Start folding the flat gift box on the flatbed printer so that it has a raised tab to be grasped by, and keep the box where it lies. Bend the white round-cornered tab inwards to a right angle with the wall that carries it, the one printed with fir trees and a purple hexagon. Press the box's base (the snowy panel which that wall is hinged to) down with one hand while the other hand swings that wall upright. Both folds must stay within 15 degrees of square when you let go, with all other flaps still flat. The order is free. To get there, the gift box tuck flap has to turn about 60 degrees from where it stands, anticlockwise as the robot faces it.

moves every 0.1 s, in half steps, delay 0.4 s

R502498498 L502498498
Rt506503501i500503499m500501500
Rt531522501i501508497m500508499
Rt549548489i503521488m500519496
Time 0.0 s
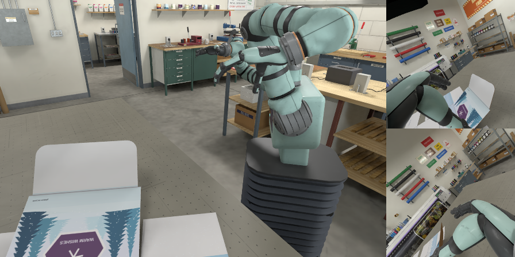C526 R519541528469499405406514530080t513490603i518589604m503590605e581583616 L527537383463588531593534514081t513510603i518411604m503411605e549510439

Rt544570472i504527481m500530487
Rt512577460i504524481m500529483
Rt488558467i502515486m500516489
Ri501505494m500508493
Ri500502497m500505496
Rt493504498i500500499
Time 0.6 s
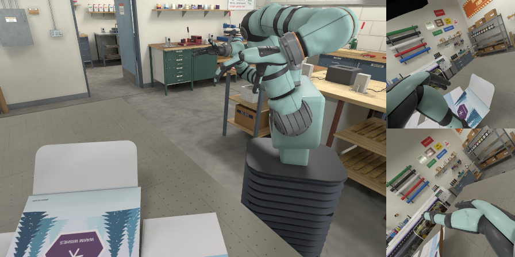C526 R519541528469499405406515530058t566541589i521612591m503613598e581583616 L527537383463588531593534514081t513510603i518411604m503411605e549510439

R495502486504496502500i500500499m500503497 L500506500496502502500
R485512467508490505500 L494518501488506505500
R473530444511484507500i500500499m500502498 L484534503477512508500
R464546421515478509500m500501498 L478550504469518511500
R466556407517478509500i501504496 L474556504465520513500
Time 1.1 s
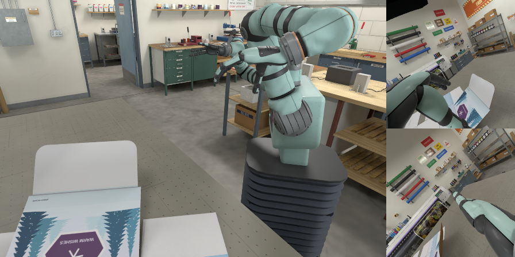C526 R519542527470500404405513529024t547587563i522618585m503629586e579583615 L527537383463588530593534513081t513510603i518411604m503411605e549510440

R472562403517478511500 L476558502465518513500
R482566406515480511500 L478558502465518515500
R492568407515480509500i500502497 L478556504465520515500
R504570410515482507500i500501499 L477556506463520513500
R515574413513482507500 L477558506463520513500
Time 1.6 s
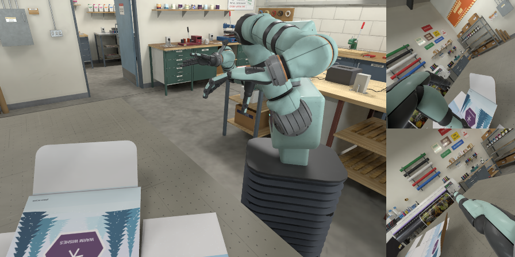C526 R511554508487511401401504514023t547587562i522617585m503629586e565586608 L521550384457590513589544491081t513510603i518411604m503411605e545512442

R525576418513482509500i500500499 L477558508465520513500
R535576421513482509500i500501499 L475560510465518513500
R545576423513480507500i500501498 L469558505463518513500
R550576428515480507500 L466556503463520513500
R556572432515480509500i500501498 L460556503465520513500
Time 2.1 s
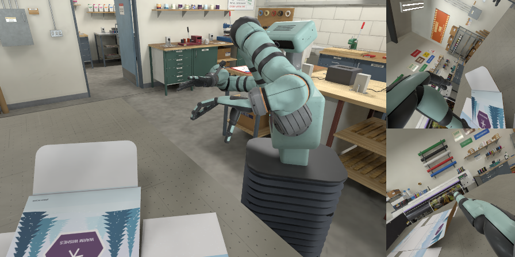C526 R511575483504524403400495495024t547587562i523620583m503629585e550595593 L513567385446583492578547458081t513510603i518411604m503411605e542514441

R562570435515478509500i500501498 L454556502465520515500
R556572432517478509500 L449562508463520515500
R542572427517478509500 L446568518463518513500
R529572422517476509500 L447570530465518513500
R519572417517478509500 L448570542469518513500
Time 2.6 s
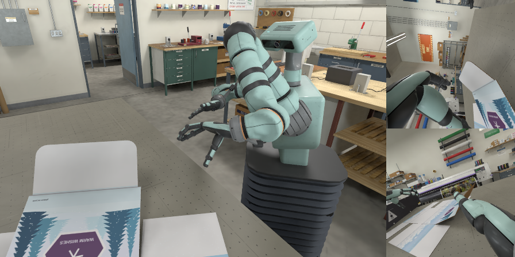C526 R526599461521539410405488472024t547587562i522619583m503629585e543607577 L500585385431568475560535428081t513510603i518411604m503411605e535518434

R515570413517478509500 L454568550471516512500
R515570413517478511500 L459564559471516510500e464548527
R515570413517478511500 L464562569473516510500
R515570413517478509500 L470558576473514510500e464570571
R513564421515480509500 L472552568475514510500e463598603
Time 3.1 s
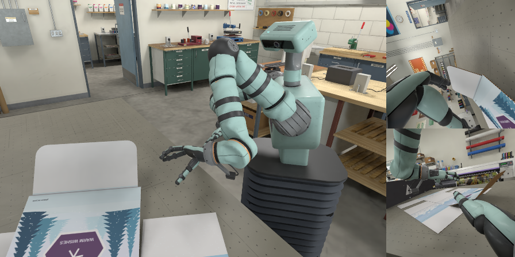C526 R534621438535556425415486450024t547587562i522619584m503629585e537608556 L484605394418549469543514411081t513510603i518411604m503411605e523531433

R509554435511484509500 L471544554479512508500e475612604
R506540450509490507500e508486454 L474534542485510507500e491590582
R505526462508492505500e509478445 L482524529490508505500e500562552
R504514476504496504500e505476460 L491514517494504503500e502538528
R503500490e503488486
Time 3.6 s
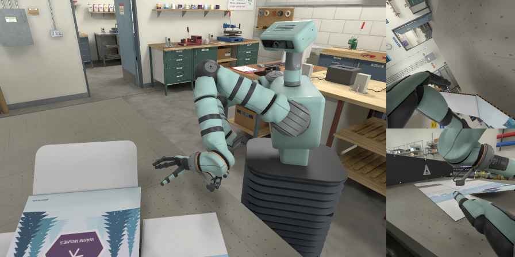C526 R538640417543568441427487432024t547587562i522619584m503629585e535602534 L475620410411535469531496405081t513510603i518411604m503411605e516546448

Re500500498
L502496502
R500496504
hold
hold
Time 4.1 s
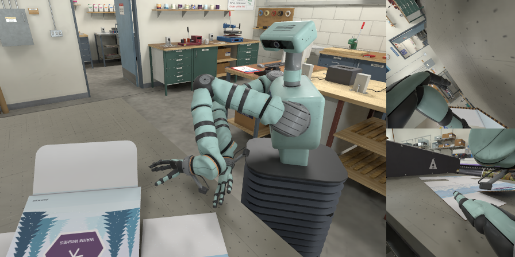C526 R539645410543572446432488428024t547587562i522619584m503629585e536598521 L471625415409530471527491404081t513510603i518411604m503411605e515561461

L506492500
hold
hold
hold
Re502508502
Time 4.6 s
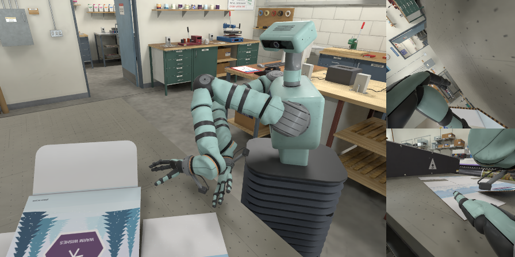C526 R539645410543572446431488428024t547587562i522619584m503629585e536598521 L471625415409530471527491404081t513510603i518411604m503411605e515561461

R504498502e506524504
Re508538505
R502498500e510540505 L500498500
R496502496e506518495 L490504499502500500500
R491506489500500500500e503496484 L476510496506500500500
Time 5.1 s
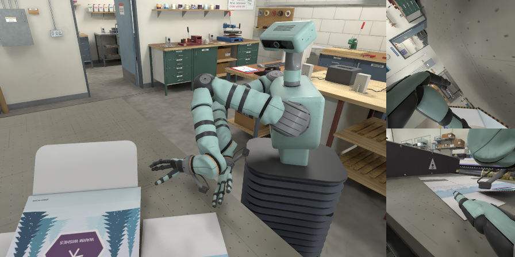C526 R539645410543572446431488428024t547587562i522619583m503629585e537598522 L471624415409530471527491404081t513510603i518411604m503411605e515560461

R489520487e506496478 L459510491508500501500
R489530489e510504479 L445506487510500501500
R496532496500500500500e511512487 L447502492510500503500
R502528502e510522495 L456498494508498503500e494522496
R504520502e508520497 L470496498e498528506
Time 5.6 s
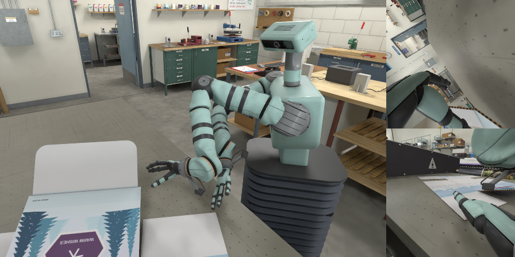C526 R537647408544572446431488428024t547587562i522619583m503629585e538604521 L467627414409531472527494404081t513510603i518411604m503411605e514562459

R504512502 L480494500502500500500e498522504
R504506502 L490496499
hold
hold
Rm496498503
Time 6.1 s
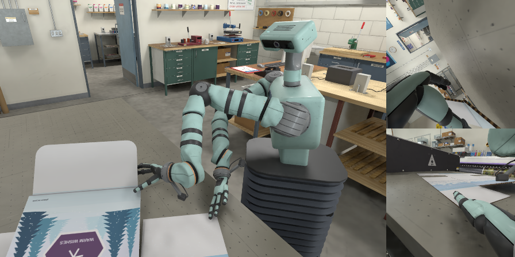C526 R536655407544572446432488428025t547587562i522620583m505630584e541608518 L454628412409531474528501404081t513510603i518411604m503411605e511566456

L502496500502500500500
Rm495497504 L502494498508500501500
Rm495496505 L502494496516500503500
Rm494496505 L503496492526498504500e493526491
L503492488532498505500e491534487
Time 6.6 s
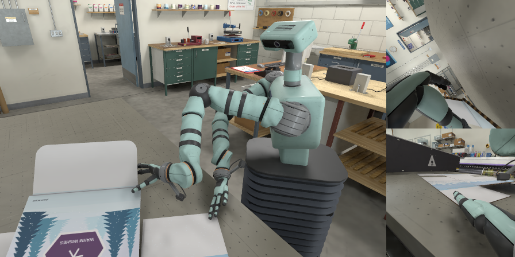C526 R535656407543572446432487428026t547587562i522620583m506631583e542609518 L453628412409532474528501404081t513510603i518411604m503411605e511568456

Rm493496504 L501474484534496505500e493516485
Ri500501498m493497504 L502456480536492503500e497502490
L502440472534488501500e500492498
Rm493495505 L501430464532486501500e502484500
Rm493493507 L500428458534484499500e500484494
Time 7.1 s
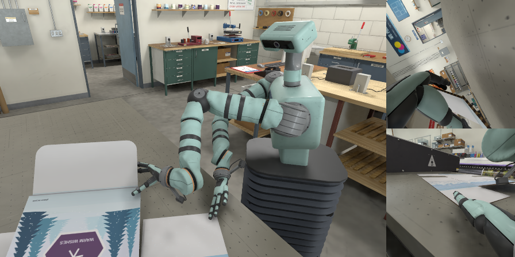C526 R535656407543572446432487428025t547587562i522620582m506631584e542609518 L453626410408534480529523407081t513510603i518411604m503410605e510571453

L500432454534484497500e499482486
L500438452532486497500m499500500e498468474
Rm493493507 L502442450534488497500
Rm493493507 L504450450534490497500
Rm493492508 L502454448534490497500
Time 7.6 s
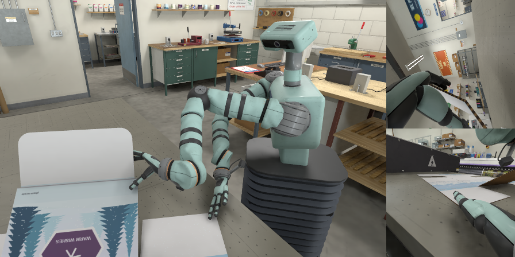C526 R535656407543572446432486428025t547587562i522619584m504631583e542609518 L453610400411541481540551424081t513510603i518411604m504410605e510569452

L502458448535490495500
L504462448535492493500
Rm493492508 L504466448535492493500
L504470448535494493500
Rm493491509 L504474448535494493500
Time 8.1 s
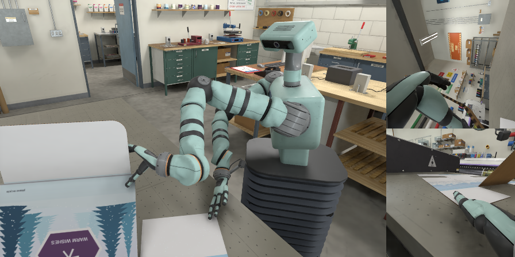C526 R535656407543572446432486428025t547587562i522619584m504630584e541609518 L453596386414550487549571449081t513510603i518411604m503410605e510558441

L504476446535494493500
L507478444534496497500
Rm493491510 L507484442536498503500
Rm494490510 L507490442538498505500t503500500m501501500
L507492444536496503500t504500500
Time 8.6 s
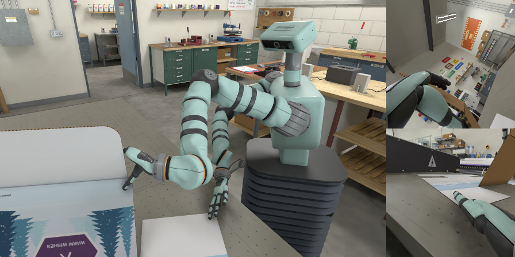C526 R535656407543572446432486428025t547587562i522619583m504630584e541609518 L454589370419559502557580481081t511511603i518411604m503410605e513549425

Rm494491509 L506496446536496503500t505500500
Rm494490510 L506502450538498503500
L506506454538498503500
L505508462536496503500t505500501m500500501
L504514472536498503500
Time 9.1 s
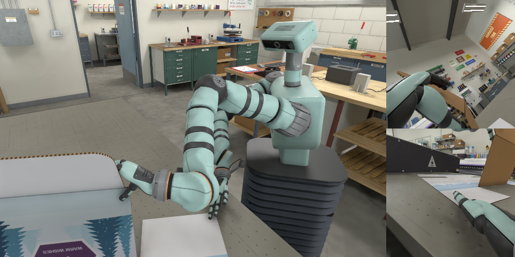C526 R535656407542572445432486428025t547587562i522619583m504630585e541609518 L456586355417553518555583508081t510511603i518411604m504411605e515549411

Rm494489510 L502516480536500503500m500499500e498532478
L501518486532500505500e488540495
Rm494490509 L500522494528500504500t504502499e486542499
Rm494489510 L500522498522500502500e490532501
L500518500514500501500e492526497
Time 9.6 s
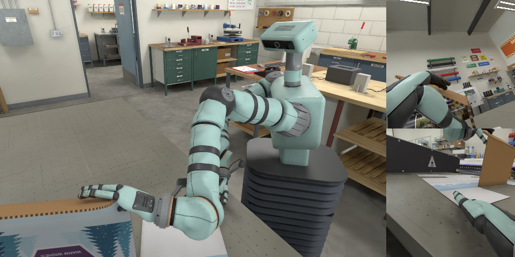C526 R535656407542572445432486428025t547587562i522619583m504630585e541609518 L457588345415541533551577538081t512509604i518411604m504411606e518553398

L500510502t505504498
Ri500501498 Lt505505498
Lm499501500
L502500504t502505498
Lt503505498
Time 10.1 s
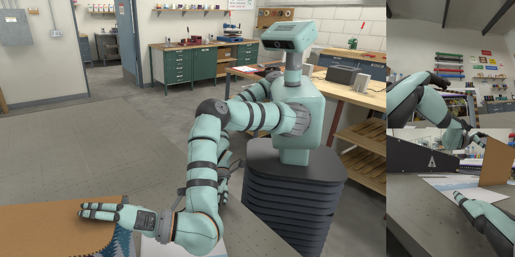C526 R535656407542572445432486428025t547587562i522620583m504629585e541609518 L457594342414532540549570552081t514508604i518411604m504410605e516562397

R508494503m494489511 L504494500t501504498
R508482503 L510488495t503504498m499501500e498508498
R507466507m494489510 L525482494502500500500t502502499e494512503
R509452511m496491508 L539480495t500500502e494512503
R514442525m501500500 L552478498t497498502
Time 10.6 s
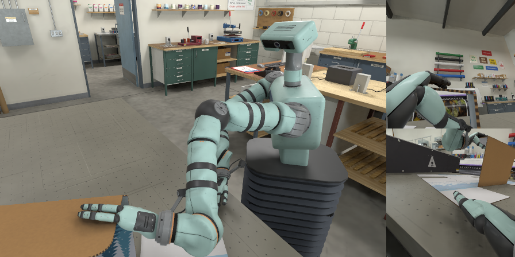C526 R535655407542572445432486428024t547587562i522619584m504629585e541609518 L457594342414531540549570552081t514510602i518411604m504410605e516562397

R518440546m505509492e474464546 L566478498t498498502
R521444560m505510490e471456556 L569476494t497499500
R523450566m504508492e477464562 L567474490e507500485
R519462558 L557476489t499500500e510496479
R516472544 L543480490
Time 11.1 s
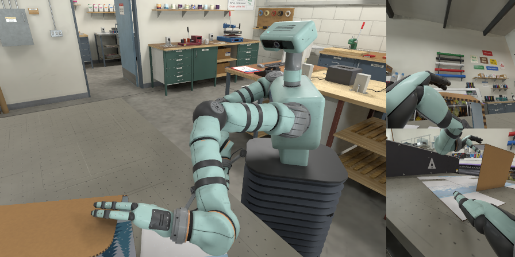C526 R536644411543572446431488428019t547587562i522619584m499619595e538605523 L467590340414531540549569553081t515511603i518411604m503411605e515563399

R512482525 L525486494
R507492511
hold
L504496502
hold
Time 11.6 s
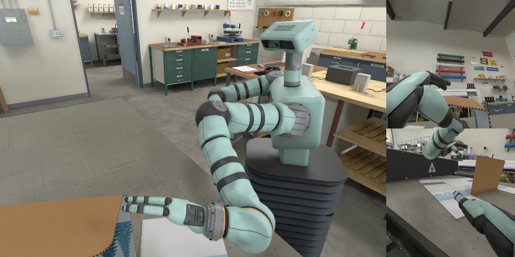C526 R541634425543572446431488429024t547587562i522619584m503629586e533598538 L481584337414531540549569553081t513511603i518411604m503411605e516563396

hold
hold
hold
R506494502 L504498504
L506498504
hold
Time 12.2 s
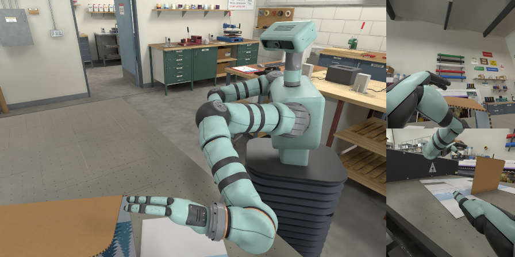C526 R541634425544572446431488428024t547587562i522619584m504629586e533597539 L481584337414531540549569553081t513511603i518411604m503411605e516563396

hold
hold
hold
hold
hold
hold
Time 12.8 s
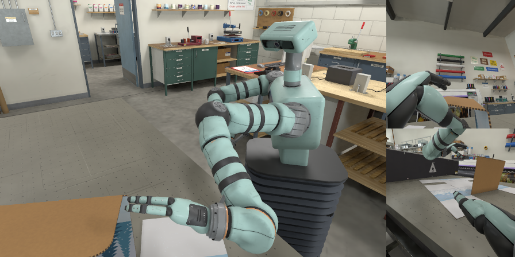C526 R541633426544572446431488428024t547587562i522619584m504629586e533597540 L482584337414531540549569553081t513511603i518411604m503411605e516563396

hold
hold
hold
Ri500502497
hold
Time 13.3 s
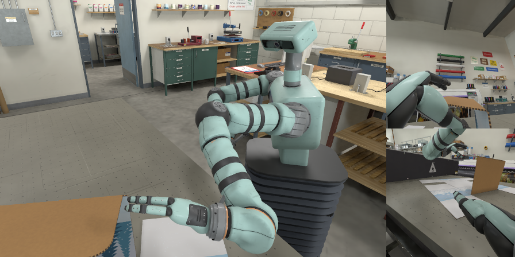C526 R541633426544572446431488428024t547587562i522619583m504629586e533597540 L482584337414531540549569553081t513511603i518411604m503411605e516563396

hold
hold
Ri500502498
hold
hold
Ri501502498
hold
hold
hold
Ri500501499
done
